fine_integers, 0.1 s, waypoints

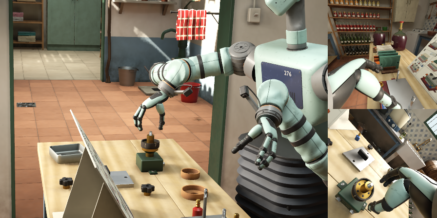R 534 -134 129, 0 0 -100, 96 -26 0, 53, tips 12 6 105, 18 71 105, 3 71 105. L 574 376 191, 71 -7 -70, -10 -100 0, 81, tips 13 10 103, 18 -89 104, 3 -90 105. Base. Camera 1381 1292 571, -52 -83 -23, -85 52 5
53384,-13426,12876,-24955,-19044,-5,5252,1235,636,10491,1826,7150,10549,302,7145,10524,57447,37559,19093,28607,-1399,11937,8060,1273,1035,10331,1781,-8903,10426,343,-8953,10525,0,0,0

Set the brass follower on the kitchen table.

54039,-12319,13617,-25332,-18660,-112,5252,1234,731,10491,1824,7170,10549,302,7104,10520,57379,37451,19173,28591,-1409,11943,8060,1268,1024,10334,1784,-8896,10429,340,-8945,10527,4,-42,3
